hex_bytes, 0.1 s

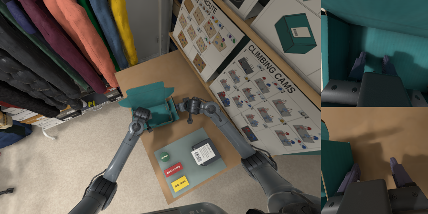R 146 784 320, -11 90 41, 96 0 26, 71. L -105 838 248, -6 98 20, 96 0 27, 40. Base. Head -9 69. Camera 856, 0 93 36, 100 0 0

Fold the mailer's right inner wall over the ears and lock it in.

8127937E67F285A7FD3AF800800800800800800943800800800800800
